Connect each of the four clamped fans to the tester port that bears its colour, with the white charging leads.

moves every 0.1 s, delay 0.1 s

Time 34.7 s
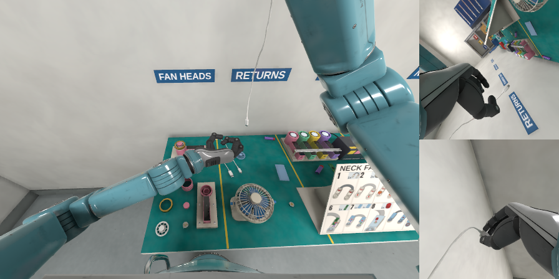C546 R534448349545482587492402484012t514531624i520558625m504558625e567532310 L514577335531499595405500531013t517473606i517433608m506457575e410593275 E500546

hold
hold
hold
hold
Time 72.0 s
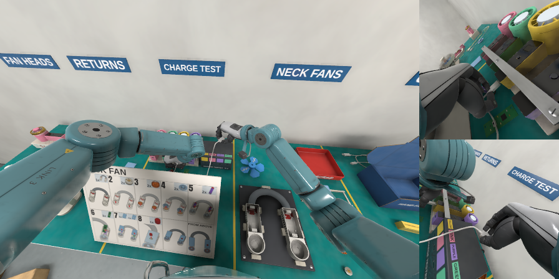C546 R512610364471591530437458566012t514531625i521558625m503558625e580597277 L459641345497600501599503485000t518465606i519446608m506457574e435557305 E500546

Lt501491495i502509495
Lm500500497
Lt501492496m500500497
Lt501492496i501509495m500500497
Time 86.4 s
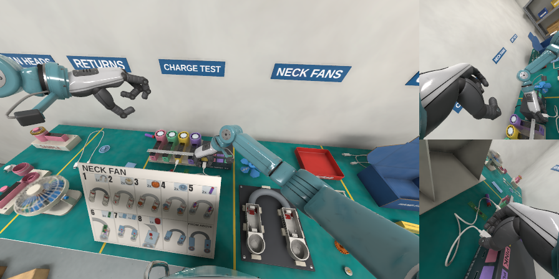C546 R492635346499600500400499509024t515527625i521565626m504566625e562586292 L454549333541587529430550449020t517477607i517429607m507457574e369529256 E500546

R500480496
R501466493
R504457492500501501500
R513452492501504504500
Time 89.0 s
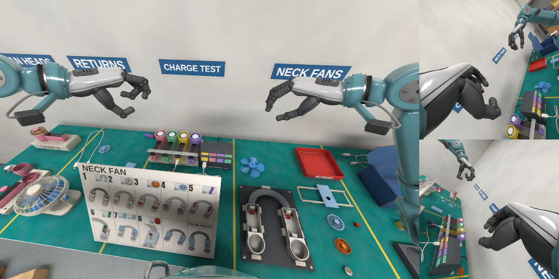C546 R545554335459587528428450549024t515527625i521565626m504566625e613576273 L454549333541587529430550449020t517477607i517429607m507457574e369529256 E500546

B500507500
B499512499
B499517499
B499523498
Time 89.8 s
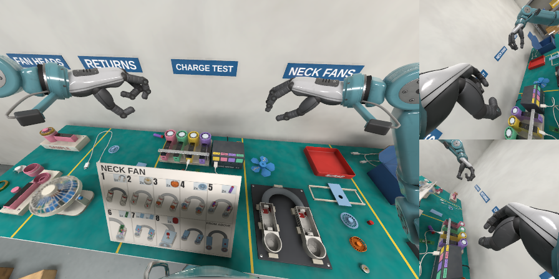C546 R545554335459587528428450549024t515527625i521565626m504566625e612576273 L454548333540587529430550449020t517477607i517429607m507457574e369529256 E500546

B498544497
B498548496
B498552496
B498556496
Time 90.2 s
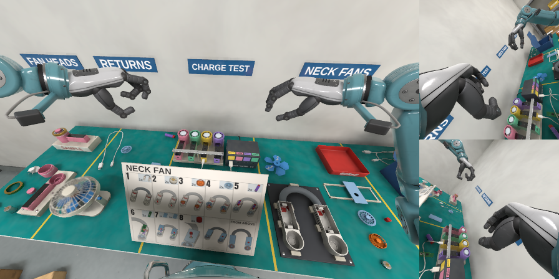C546 R545554335459587528428450549024t515527625i521565626m504566625e615576273 L454549333540587529430550449020t517477607i517429607m507457574e372529256 E500546

B498559496
B498561496
L500500500 B498564496
B498566495
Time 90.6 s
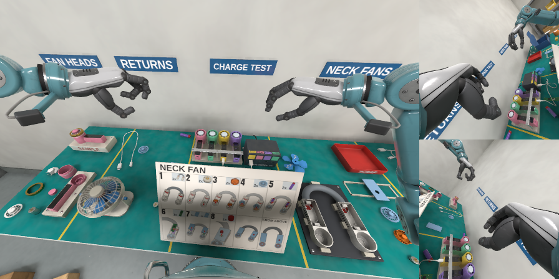C546 R545554335459587528428450549024t515527625i521565626m504566625e612576273 L454548333540587529430550449020t517477607i517429607m507457574e369529256 E500546

B498568495
B497570495
B497572495
B498572495
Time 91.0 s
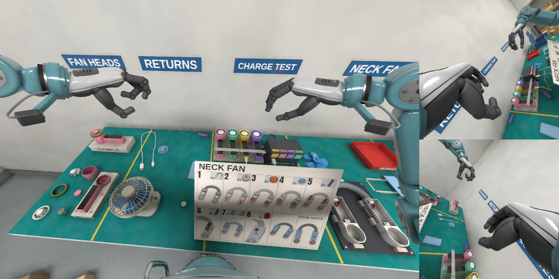C546 R545554335459587528428450549024t515527625i521565626m504566625e613576273 L454549333541587529430550449020t517477607i517429607m507457574e369529256 E500546

B498573495
B497573495
B497573495
B497573495
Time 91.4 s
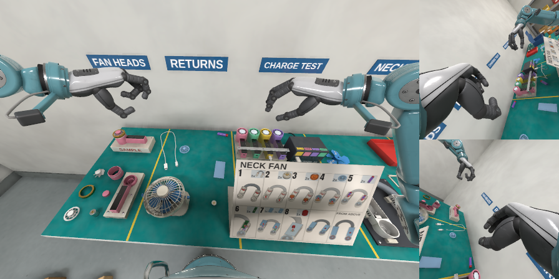C546 R545554335459587528428450549024t515527625i521565626m504566625e617576273 L454548334541587529430550449020t517477607i517429607m507457574e373529256 E500546

B498573495
B498572495
B498570495
B497568495
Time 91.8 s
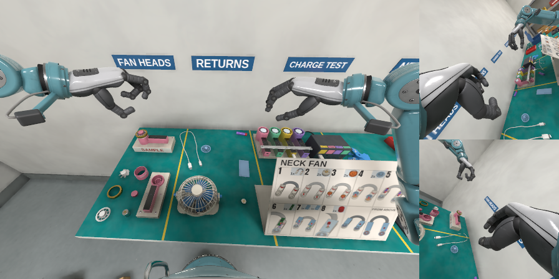C546 R545554335459587528428450549024t515527625i521565626m504566625e613576273 L454549333541587529430550449020t517477607i517429607m507457574e369529256 E500546

B497566495
B498564495
B498561496
B498558496
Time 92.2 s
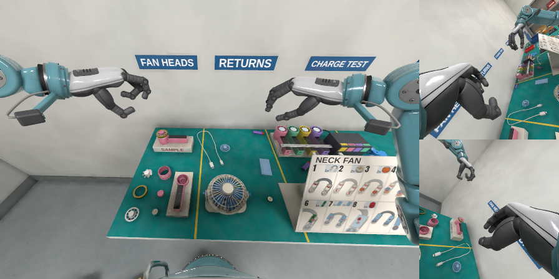C546 R545554335459587528428450549024t515527625i521565626m504566625e616576273 L454549333541587529430550449020t517477607i517429607m507457574e372529256 E500546

B498555496
B498552496
B498548497
B499544497
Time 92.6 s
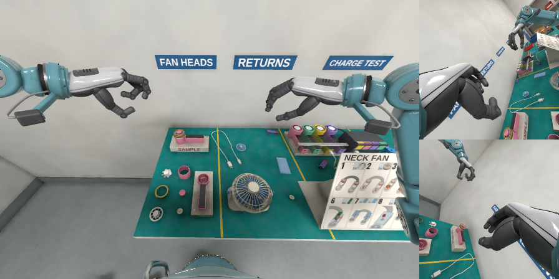C546 R545554335459587528428450549024t515527625i521565626m504566625e613576273 L454549333541587529430550449020t517477607i517429607m507457574e369529256 E500546

B499540497
B499536498
B499531498
B499526498
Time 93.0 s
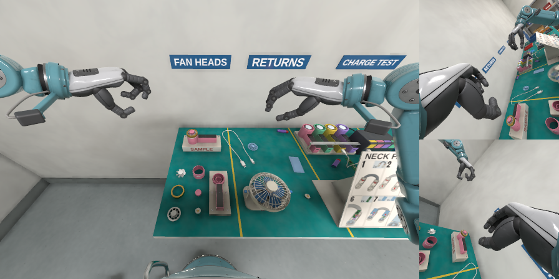C546 R545554335459587528428450549024t515527625i521565626m504566625e613576273 L454549333541586529430550449020t517477607i517429607m507457574e369529256 E500546

B499521498
B499517499
B499512499
B500507500
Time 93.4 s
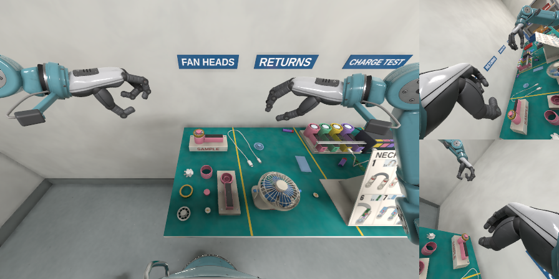C546 R545554335459587528428450549024t515527625i521565626m504566625e613576273 L454549333541586529430550449020t517477607i517429607m507457574e370529256 E500546

hold
hold
hold
hold
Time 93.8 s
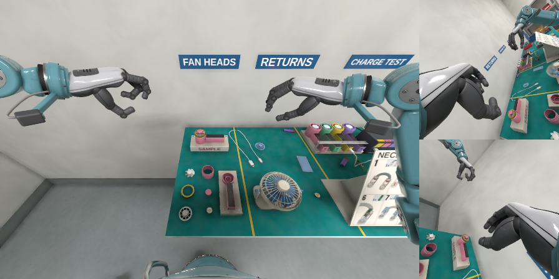C546 R545554335459587528428450549024t515527625i521565626m504566625e613576273 L454549333541587529430550449020t517477607i517429607m507457574e369529256 E500546

hold
hold
hold
R501504503501503500500t500498500i500503500m500502500
R502509506502507500500
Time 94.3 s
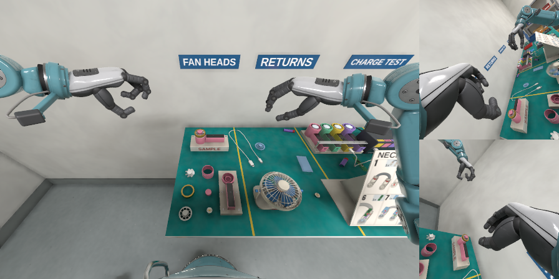C546 R545554335459587528428450549024t515527625i521566626m504566625e613577272 L454549333541587529430550449020t517477607i517429607m507457574e369529256 E500546

R504515510504511501500i500502500
R505520513505514501500
R505523515506516501500
R505524516507517500500
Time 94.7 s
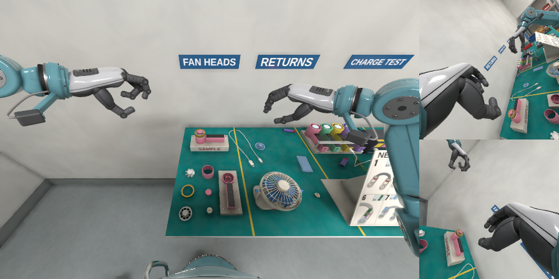C546 R547561340464584540438446557028t515526625i521568626m504568625e612583266 L454549333541587529430550449020t517477607i517429607m507457574e369529256 E500546

R505525516506518500500
R505525515504519501500
R504525513503519502500
R503524512502519502500e470528490
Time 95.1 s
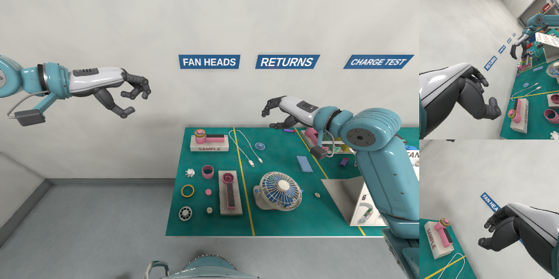C546 R549571347475580554456441568028t515526625i521568626m504568625e605593260 L454549333541587529430550449020t517477607i517429607m507457574e369529256 E500546

R503522510499519502500e467526494
R502521508497519502500
R501520506496518502500
R501519504495518503500
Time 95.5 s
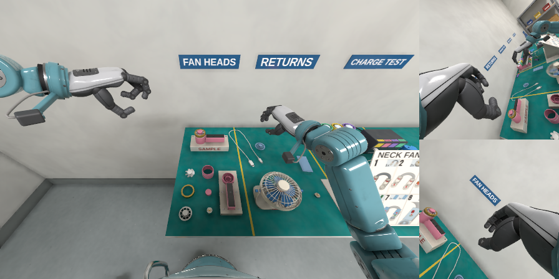C546 R550582351489581557481442579028t515526625i521568626m504568625e591603258 L454548333541587529430550449020t517477607i517429607m507457574e369529256 E500546

R501518503493518504500
R501517502493517504500
R500517502493517504500
R500518502493517504500e478504505
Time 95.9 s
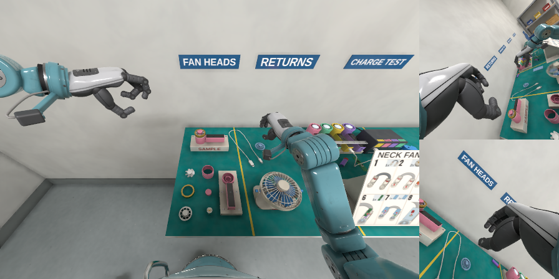C546 R551590352498586550506450586028t515526625i521568626m504568625e578607258 L454548333541587529430550449020t517477607i517429607m507457574e369529256 E500546

R500517503493517504500e487500508
R501517503493517504500e492497510
R501517503493517504500e497495513
R501517502493517504500e499494515
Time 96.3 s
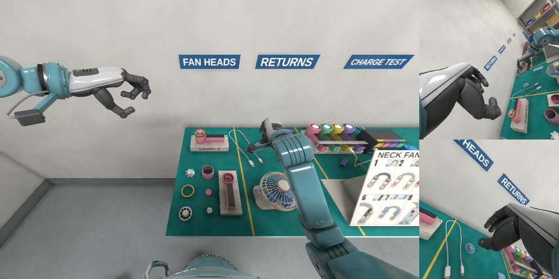C546 R551596353503591542527459587028t515526625i521568626m504568625e574607262 L454549334541587529430550449020t517477607i517429607m507457574e369529256 E500546

R501518502493517504500e496495515
R501518503493517505500e496494516
R500518503493517505500e498491517
R501517503492517504500e494492516
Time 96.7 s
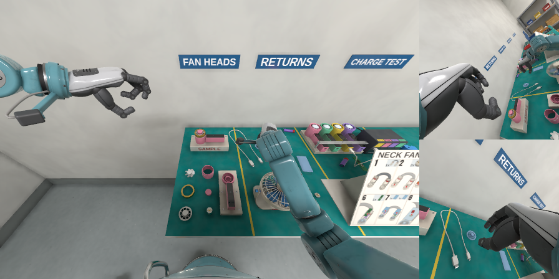C546 R552604354506595531551470580028t515526625i521568626m504568625e573604269 L454548333541587529430550449020t517477607i517429607m507457574e369528256 E500546

R502517502492517504500e486495513
R501518502493517504500
R501518503493517504500
R501517503493517504500
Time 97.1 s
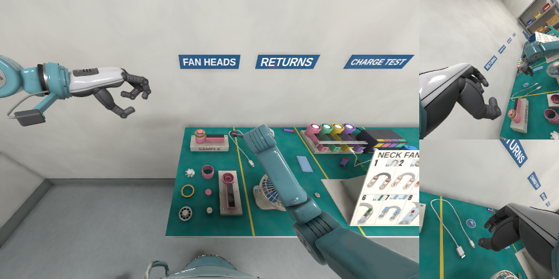C546 R553613354507598518574483565028t515526625i521568626m504568625e566602273 L454549333541587529430550449020t517477607i517429607m507457574e369529256 E500546

R501517503493517505500
R502518503493516505500
R502518503493516504500
R502520502494516504500
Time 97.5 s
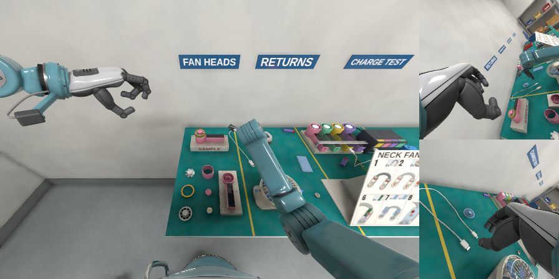C546 R553621355503600506588495546028t515526625i521568626m504568625e558599278 L454548333541587529430550449020t517477607i517429607m507457574e369529256 E500546

R501525502495513503500
R500530501497508502500e499497503
R500527501499504501500e507499501
R501520500e506501499
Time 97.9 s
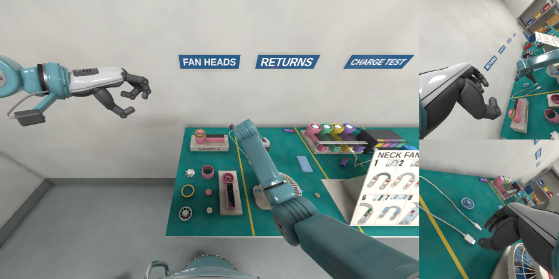C546 R553631355500600500594500534028t515526625i521568626m504568625e557598280 L454549334541587529430550449020t517477607i517429607m507457574e369529256 E500546

R501511500
R500504499
hold
hold
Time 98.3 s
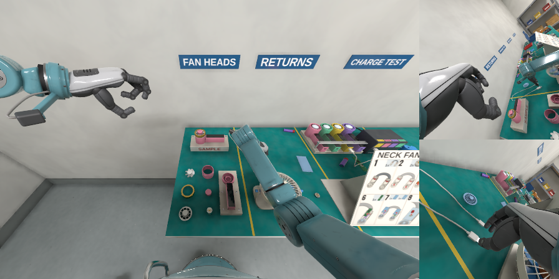C546 R553635355500600500594500534028t515526625i521568626m504568625e557598279 L454549334541587529430550449020t517477607i517429607m507457574e369529256 E500546

R499506503499499500500
R498512506
R497516507500499500500
R497517507500499500500
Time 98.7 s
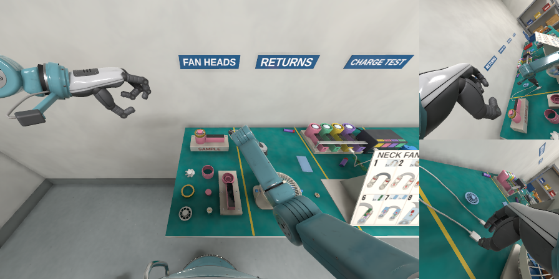C546 R553638357500600499594500535028t515526625i521568626m504568625e556597280 L454549334541587529430550449020t517477607i517429607m507457574e369529256 E500546

R498515504
R499512502
R500510501
R500508500
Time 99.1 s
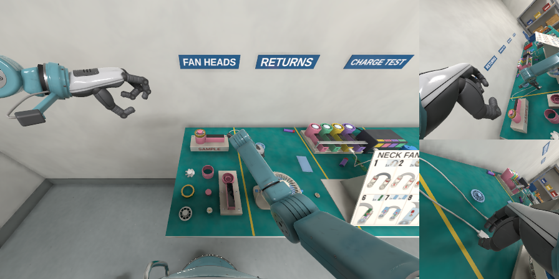C546 R552644358500600499594500535028t515526625i521568626m504568625e555597281 L454549333541587529430550449020t517477607i517429607m507457574e369529256 E500546

R500504500
hold
hold
Re507499502
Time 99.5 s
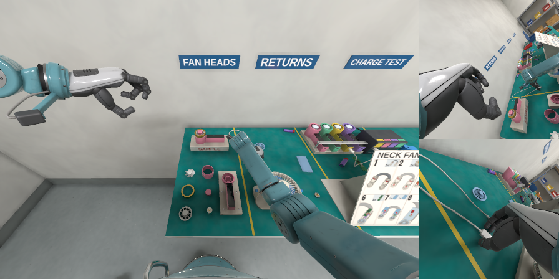C546 R552646358500600499594500535028t515526625i521568626m504568625e555597281 L454549334541587529430550449020t517477607i517429607m507457574e369529256 E500546

Re516496507
Re522493510
Rt500500499e522490511
Re521488512
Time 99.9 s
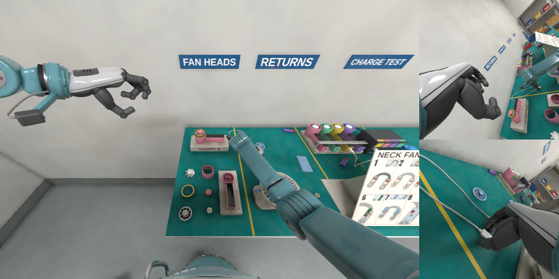C546 R552645358500600500594500535028t515526625i521568626m504568625e562594284 L454548333541587529430550449020t517477607i517429607m507457574e369529256 E500546

Re519487512
Re518485512
Re516484513
Rt500500501e514483513
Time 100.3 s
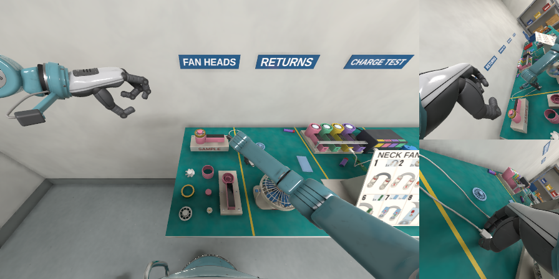C546 R552646358500600500594500535027t515526624i521568625m504568625e570588290 L454549333541587529430550449020t517477607i517429607m507457574e369529256 E500546

Re512482513
Ri500501500e510480513
Re508479513
Re506479513
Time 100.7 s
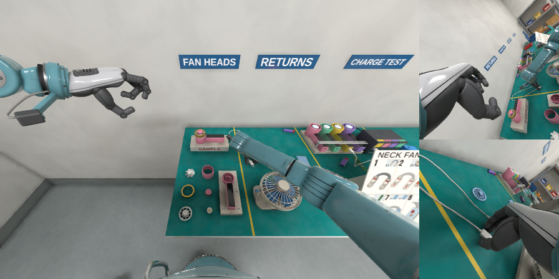C546 R552646358500600500594500535027t515526625i521568625m504568625e574580295 L454549334541587529430550449020t517477607i517429607m507457574e369529256 E500546

Re504479513
Re502484509
hold
hold
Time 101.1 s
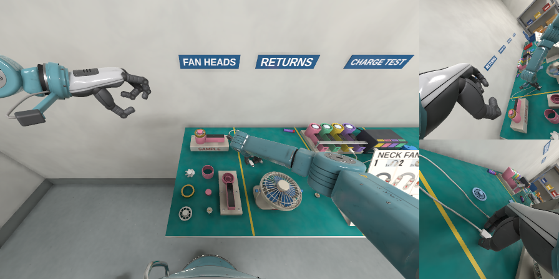C546 R552646358500600500594500535028t515526625i521568625m504568625e575573299 L454549333541587529430550449020t517477607i517429607m507457574e369529256 E500546

Rt500499499
hold
Rt500503500i500498500m500497500
Rt500504500i500495500m500495500
Rm500495500
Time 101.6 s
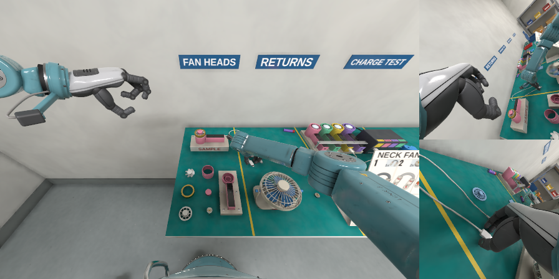C546 R552646358500600500594500535025t515527624i521567626m504565626e575573299 L454549333541587529430550449020t517477607i517429607m507457574e369529256 E500546

Rt500504500i500494500m500495500
Rt500504500i500494500m500495500
Ri500494500m500495500
Rt500504500i500494500m500494500
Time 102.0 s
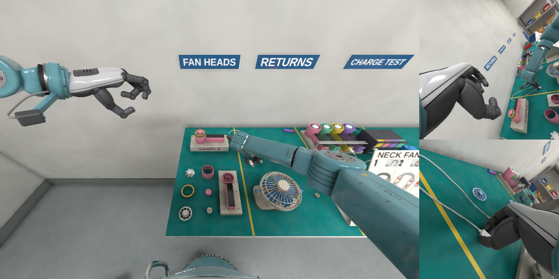C546 R552645358500600500594500535015t515531624i521561626m504560626e575573299 L454549334541587529430550449020t517477607i517429607m507457574e369529256 E500546

Rt499500500i500497499m500499499
Rt500505498i500496498m500498498
Rt501511497i499494498m500497498
Rt501515495i499492497m500496498
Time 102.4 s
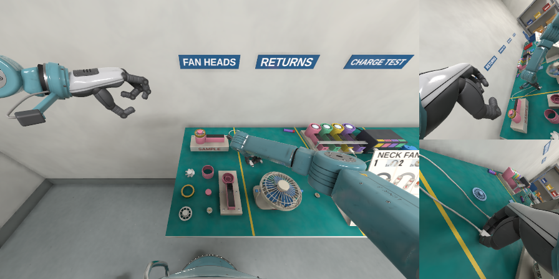C546 R552646358500600499594500535014t515531624i521560625m504559625e575573299 L454549333541587529430550449020t517477607i517429607m507457574e369529256 E500546

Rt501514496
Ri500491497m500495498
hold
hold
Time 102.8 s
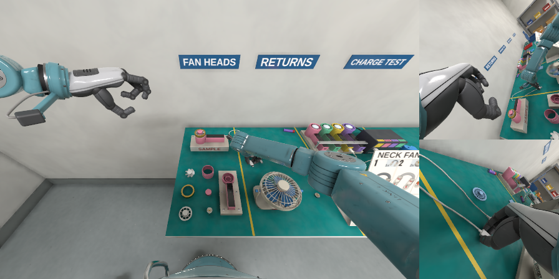C546 R552646358500600499594500535013t515532624i521559625m504559625e575574299 L454549333541587529430550449020t517477607i517429607m507457574e369529256 E500546

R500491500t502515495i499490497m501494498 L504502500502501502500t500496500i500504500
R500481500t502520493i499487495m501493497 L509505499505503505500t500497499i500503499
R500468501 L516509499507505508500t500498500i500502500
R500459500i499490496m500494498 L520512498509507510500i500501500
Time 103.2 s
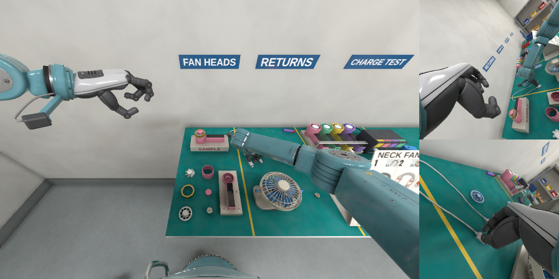C546 R552636358500600500594500535000t516544620i521552623m505553623e578571300 L459551333535587534423547457015t517475606i517432607m507457574e370528259 E500546

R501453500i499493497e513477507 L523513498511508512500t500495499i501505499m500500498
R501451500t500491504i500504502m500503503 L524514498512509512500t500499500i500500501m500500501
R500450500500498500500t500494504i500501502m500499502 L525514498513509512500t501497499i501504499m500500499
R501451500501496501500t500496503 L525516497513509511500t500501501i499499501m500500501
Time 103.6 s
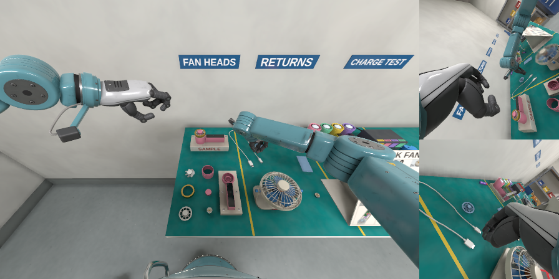C546 R552615358500600500593500537001t515538624i521555625m504553625e584561302 L469557333524585546411539475011t517472606i518434607m507457573e374525266 E500546

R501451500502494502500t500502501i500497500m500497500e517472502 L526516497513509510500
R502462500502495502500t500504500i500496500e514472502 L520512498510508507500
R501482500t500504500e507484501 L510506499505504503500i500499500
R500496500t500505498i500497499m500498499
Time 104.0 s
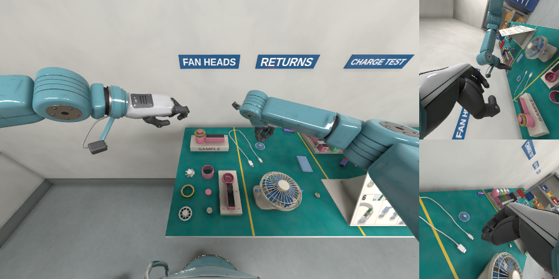C546 R553602358497600503591501542000t515540624i521552626m504551625e589552302 L475561333522582553406533487013t517473607i517433608m507457574e378524273 E500546

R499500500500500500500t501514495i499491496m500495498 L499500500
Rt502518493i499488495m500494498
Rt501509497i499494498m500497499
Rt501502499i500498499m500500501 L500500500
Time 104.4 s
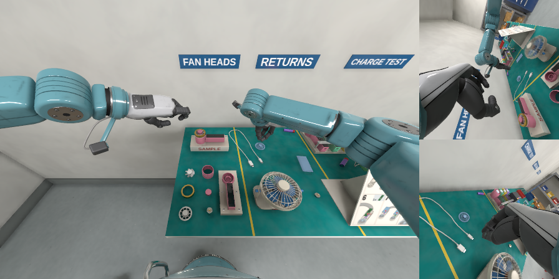C546 R553602358497600503591501542000t515543624i521551625m504549625e589552302 L475561333522582553407533487013t517473607i517433608m507457574e378524273 E500546

R500506499500501500500t500498500i500502500m500504501
R500515498499502500500t500490501i501510501m500511501
R500526496499503499500t500484501i501516501m500513501
R500535494499504499500t500484500i500515500m500515500
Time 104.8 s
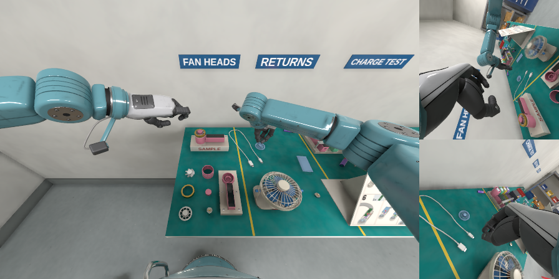C546 R553610357498600502592501539015t515532625i522562626m504560626e588555302 L475561333522582553407533487013t517473607i517433608m507457574e378524273 E500546

R500542493499505499500t500490500
R499544494499505498500i499503500
R499541496499504499500m500503500e489517498
R500535498e492513498
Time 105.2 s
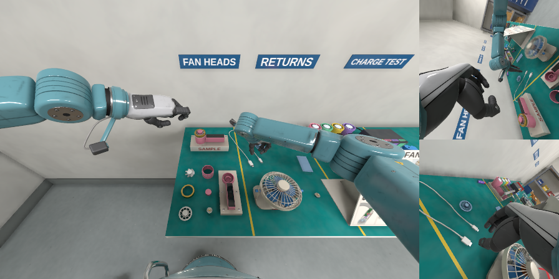C546 R552626355500600500594500534028t515525624i521568626m504567625e584564301 L475561333522582553407533487013t517473607i517433608m507457574e378524273 E500546

R501526499500501500500e494510498
R500519499i500500499
R499510500
R500504500
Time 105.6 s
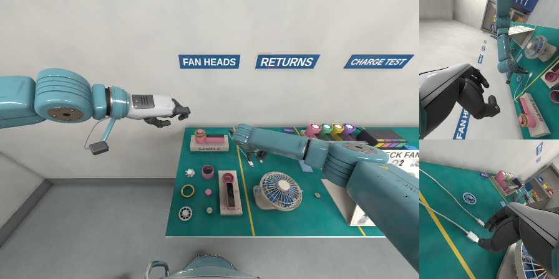C546 R552634355500600500594500533029t515525624i521568625m504568625e582567300 L475561333522582553407533487013t517473607i517433608m507457574e378524273 E500546

hold
hold
R499506503
R498512506
R497516507
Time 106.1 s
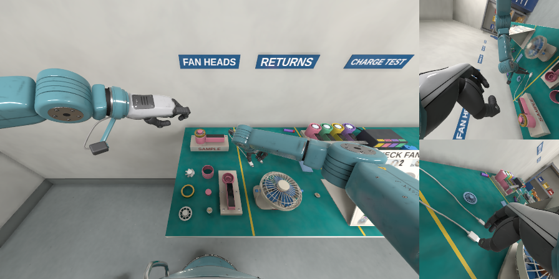C546 R552636355500600500595500533029t515525624i521568625m504568625e580568300 L475561333522582553407533487013t517473607i517433608m507457574e378524273 E500546

R497517507500499500500
R498516504
R500512502
R500509501
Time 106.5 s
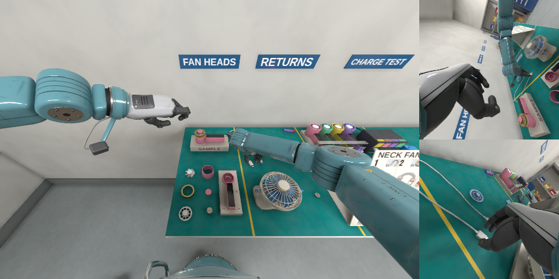C546 R551643358500600500594500533029t515525624i521568625m504568625e576571300 L475561333522582553407533487013t517473607i517433608m507457574e378524273 E500546

R500508500
hold
R500502500
hold
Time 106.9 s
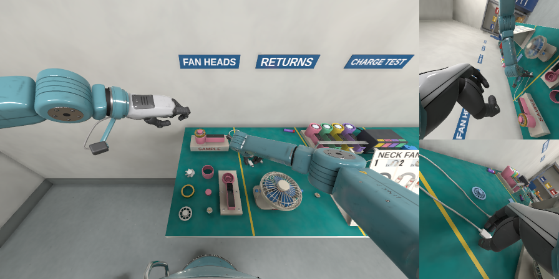C546 R551645358500600500594500533029t514525624i521568625m504568625e575572300 L475561333522582553407533487013t517473607i517433608m507457574e378524273 E500546

Rt501501500
Rt501503500i500499500m500497500
Rt501505500i500496500m500495500
Rm500495500
Rt500505500i500496500m500495500
Rt500505500i500496500m500495500
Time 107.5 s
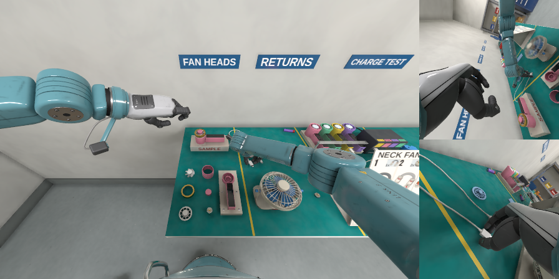C546 R551645358500600500594500534021t515528624i521565625m504564625e575572300 L475561333522582553407533487013t517473607i517433608m507457574e378524273 E500546

Rt500505500i500496500m500495500
Rt500505500i500496501m500494500
Rt500501499i500496500m500499499
R501501500t500503499i500499500m500499499
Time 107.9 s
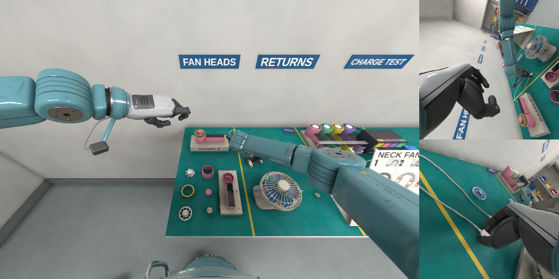C546 R551645358500600500594500533015t515531625i521561626m504559626e575572300 L475561333522582553407533487013t517473607i517433608m507457574e378524273 E500546

Rt501508498i500497499m500498499
Rt501514497i500495498m500496499
Rt501516495i500493497m500495498
Rm500494498
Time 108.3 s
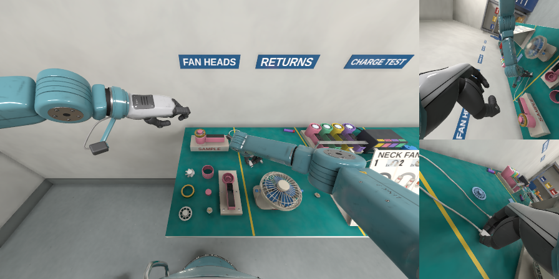C546 R551645358500600500594500533013t515532625i521560625m504559626e575572300 L475561333522582553407533487013t517473607i517433608m507457574e378524273 E500546

Ri499492497
Rt501514496
hold
hold
